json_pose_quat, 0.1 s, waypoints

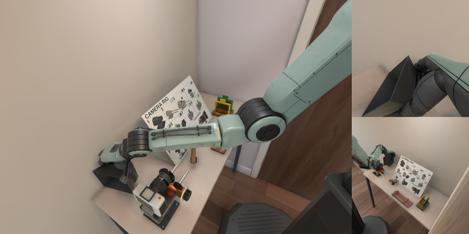R 151 708 139, 19 9 -98, 36 92 15, 114, tips 19 -5 149, 27 130 146, 5 125 150, -16 123 146. Base. Camera -256 440 704, 78 3 -63, -4 -99 -10
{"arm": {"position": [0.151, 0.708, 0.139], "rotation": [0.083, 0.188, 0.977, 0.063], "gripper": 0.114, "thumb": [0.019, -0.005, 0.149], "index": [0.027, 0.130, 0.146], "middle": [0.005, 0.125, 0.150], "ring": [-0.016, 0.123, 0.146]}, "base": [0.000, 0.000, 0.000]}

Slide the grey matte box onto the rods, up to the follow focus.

{"arm": {"position": [0.151, 0.707, 0.140], "rotation": [0.086, 0.188, 0.976, 0.061], "gripper": 0.098, "thumb": [0.020, 0.030, 0.151], "index": [0.027, 0.103, 0.152], "middle": [0.005, 0.109, 0.151], "ring": [-0.016, 0.124, 0.145]}}
